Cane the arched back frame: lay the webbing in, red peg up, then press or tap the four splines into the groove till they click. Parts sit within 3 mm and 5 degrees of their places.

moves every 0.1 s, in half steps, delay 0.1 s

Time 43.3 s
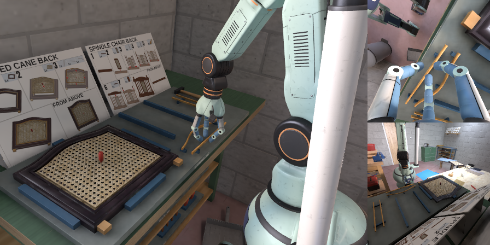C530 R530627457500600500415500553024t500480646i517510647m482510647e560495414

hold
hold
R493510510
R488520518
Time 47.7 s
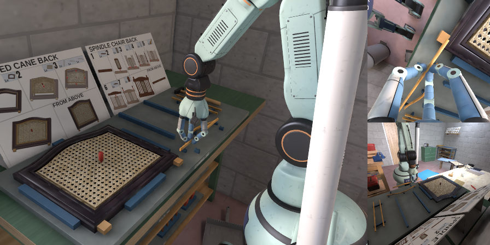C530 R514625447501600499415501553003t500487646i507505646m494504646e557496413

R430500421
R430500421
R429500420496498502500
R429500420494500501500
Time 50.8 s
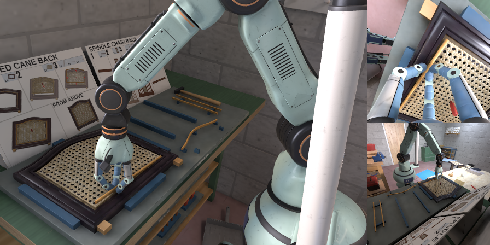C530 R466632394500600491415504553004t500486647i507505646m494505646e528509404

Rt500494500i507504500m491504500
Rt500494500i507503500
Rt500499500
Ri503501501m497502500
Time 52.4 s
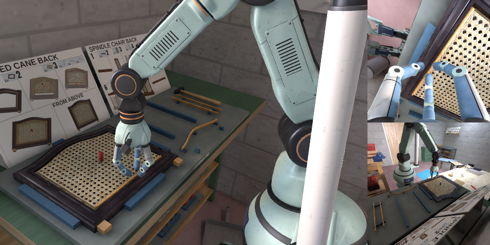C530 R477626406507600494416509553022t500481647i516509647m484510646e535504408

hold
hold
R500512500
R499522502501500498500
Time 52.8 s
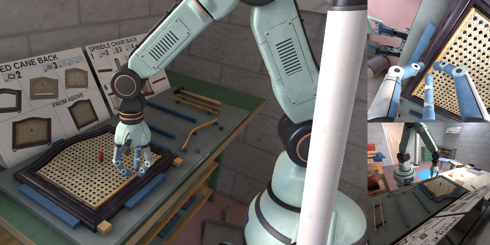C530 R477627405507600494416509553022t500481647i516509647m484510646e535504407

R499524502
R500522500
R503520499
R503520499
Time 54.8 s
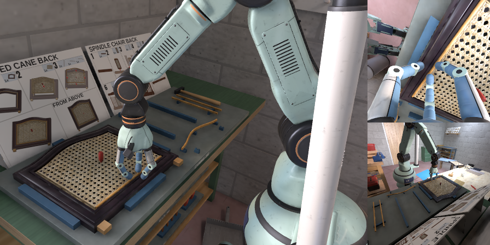C530 R480629409508600495416509553028t500480647i518515649m482514650e534505408

R553486578503500502500i499495497m501496497
R556496584503500502500
R556500584503498502500
R557500583503498502500
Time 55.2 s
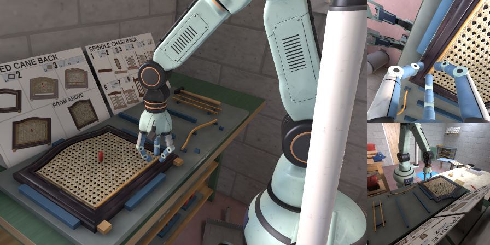C530 R491626426505600496415506553024t500480647i517511647m483511647e544501412

R557498583i500499500
R556500584503500502500
R556502584503498502500
R557502583503498502500
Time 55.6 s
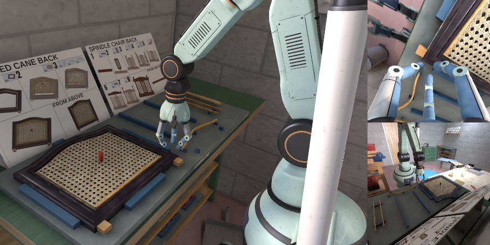C530 R504627444503600497415504552024t500480647i517510647m483510647e550499415

R556502582503500502500
R548502572503500502500
R539504560503498502500
R527504542
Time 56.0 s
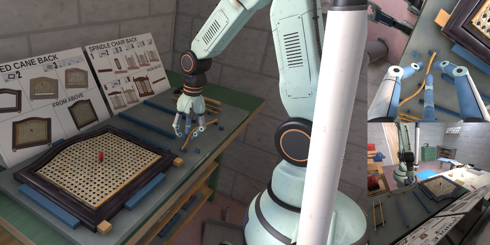C530 R515627460500600498414501551024t500480647i517510647m483510647e553499419

R516502526
R507500512
hold
R500500500
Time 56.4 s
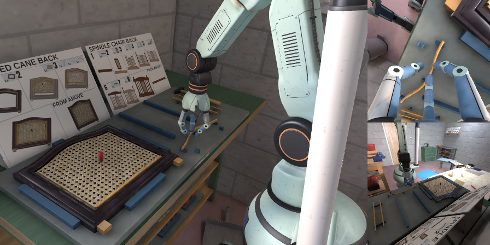C530 R519627465500600499414500551024t500480647i517510647m483510647e553499421

hold
hold
R499502502500496500500
R497504505500492500500
R493506507502486501500
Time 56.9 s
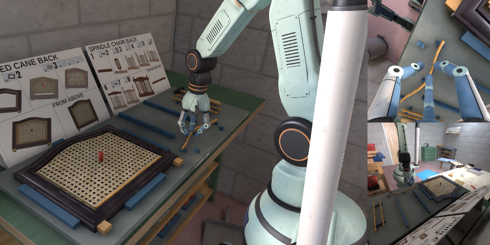C530 R519627465500600499413500550024t500480647i517510647m483510647e553499421

R493508507502480501500
R493510507500478500500
R492510509500478500500
R492510509500478500500
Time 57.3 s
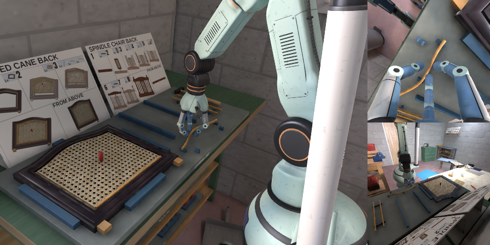C530 R517629467500600500407500538024t500480647i517510647m483510647e552500423

R493512507500480500500
R495516504500488500500
R496522502500494500500
R499524502
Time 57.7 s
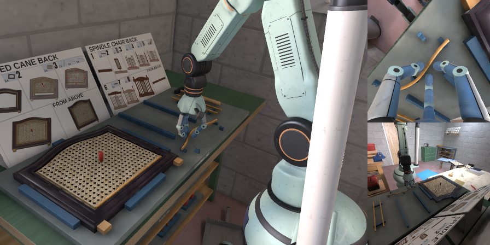C530 R516632469500600500403500525024t500480647i517510647m483510647e549502426

R499520502
R500510500
hold
hold
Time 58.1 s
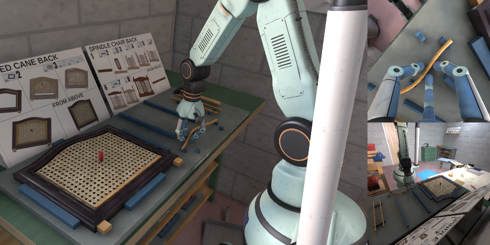C530 R515636469500600500403500524024t500480647i517510647m483510647e547504428

R500500500
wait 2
Rt500505500i496497500m504497500
hold
Rt500505500i495497500m505497500
Rt500505500i495498500m505497500
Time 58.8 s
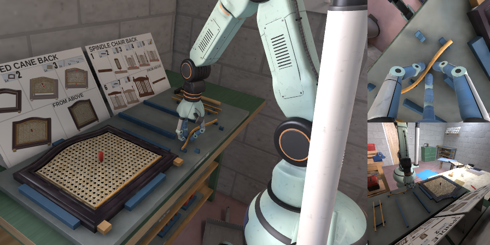C530 R515636469500600500403500524017t500484647i515508647m485509647e547504428

Rt500505500i495498500m505497500
Rt500503500i495497500m505497500
Rt500500499i495496499m501499499
Ri494496499
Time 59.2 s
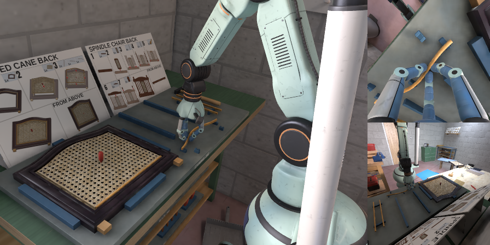C530 R515636469500600500403500524008t500487647i510507648m490507648e547504428

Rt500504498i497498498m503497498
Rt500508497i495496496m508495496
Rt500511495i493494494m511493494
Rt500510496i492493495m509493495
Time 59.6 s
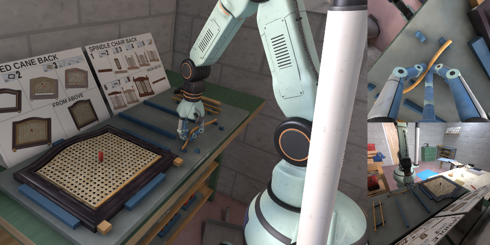C530 R515636469500600500403500524005t500487647i507506647m492506646e547504428

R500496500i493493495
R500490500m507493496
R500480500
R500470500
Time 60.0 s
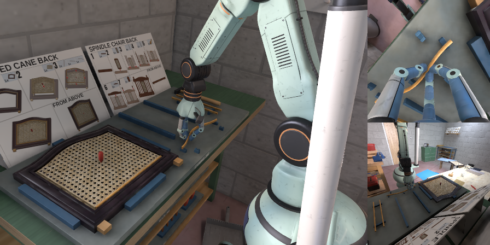C530 R515635469500600500403500524003t500488647i506505646m493505646e548503427

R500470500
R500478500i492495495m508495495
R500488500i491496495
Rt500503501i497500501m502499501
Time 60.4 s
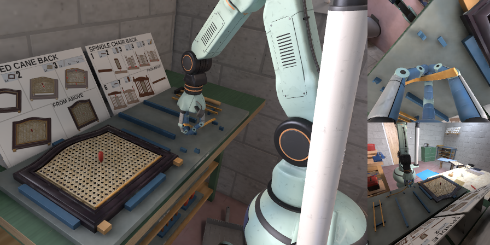C530 R515629469500600500403500524000t500491646i506503645m494503645e551501424

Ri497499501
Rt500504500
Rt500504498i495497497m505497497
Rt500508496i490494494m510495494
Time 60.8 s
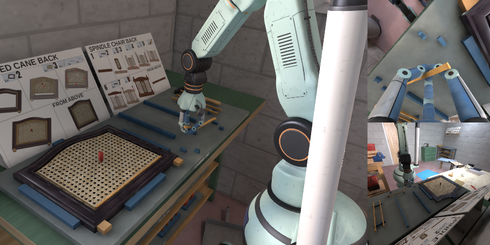C530 R515629469500600500403500524000t500492648i507504648m493504648e551501424

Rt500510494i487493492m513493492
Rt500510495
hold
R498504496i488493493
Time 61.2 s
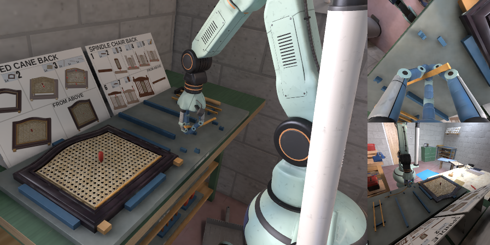C530 R515629469500600500403500524000t500493647i506503647m494503647e551501424

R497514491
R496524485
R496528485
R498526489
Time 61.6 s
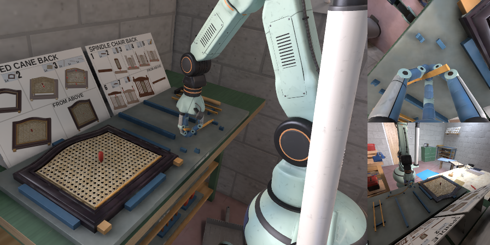C530 R515632467500600500403500524000t500493647i506503647m494503647e549502425

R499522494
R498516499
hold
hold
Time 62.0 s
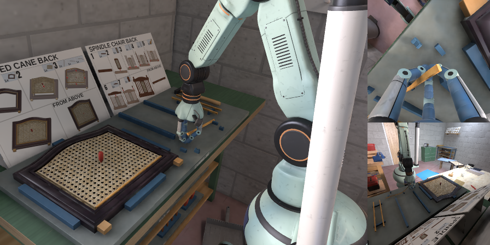C530 R514636465500600500403500524000t500493647i506503647m494503647e547503427

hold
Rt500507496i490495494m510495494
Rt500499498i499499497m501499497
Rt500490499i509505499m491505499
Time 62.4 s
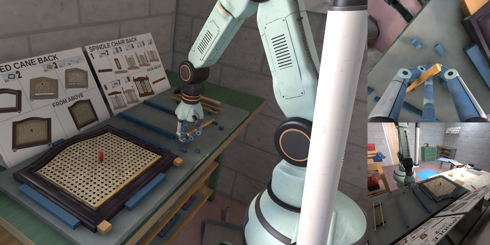C530 R514637465500600500403500524000t500492647i506503647m494503647e547503427

Rt500488500i512507500m488507500
hold
hold
Ri502501500m498501500
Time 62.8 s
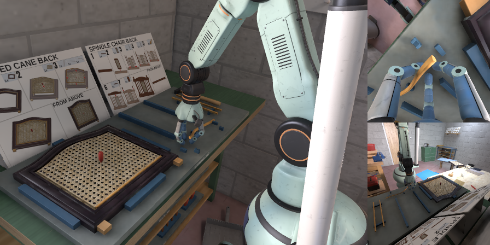C530 R514637465500600500403500524022t500481647i517509647m483509647e547503427

hold
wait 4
R500496500
R500486500
R500474500
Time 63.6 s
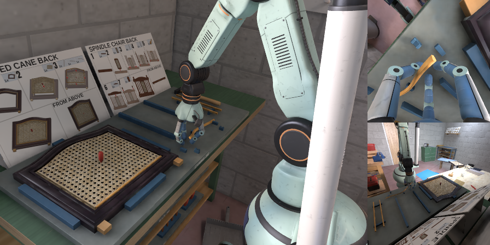C530 R514636465500600500403500524024t500480647i517510647m482510646e547503427

R500466500
R500466500
R500474500
R500486500
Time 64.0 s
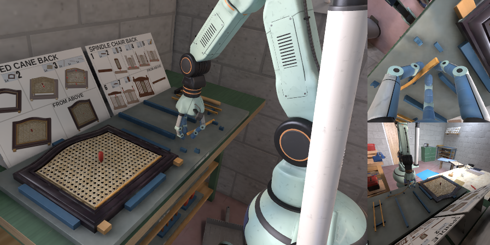C530 R514630465500600500403500524024t500480647i517510647m482510646e551501423

R500494500
hold
hold
hold
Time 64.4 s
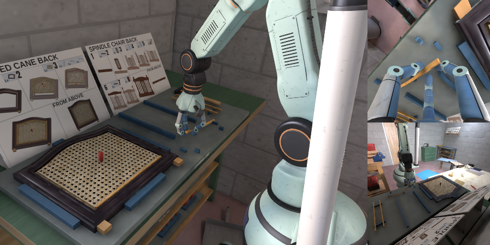C530 R514628465500600500403500524024t500480647i517510647m482510646e552500422

hold
R503506499t500492500i507504500m493504500
R506512499
R506516499
R508516498
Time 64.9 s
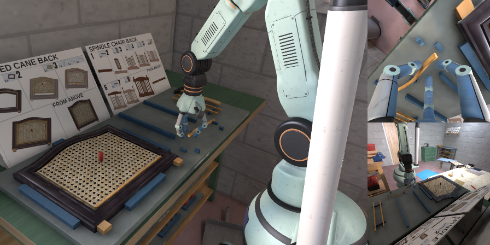C530 R515629465500600500403500524037t500473647i523513647m477513646e551500422

R508516498i501501500
R507516500
R506514499
R506514499
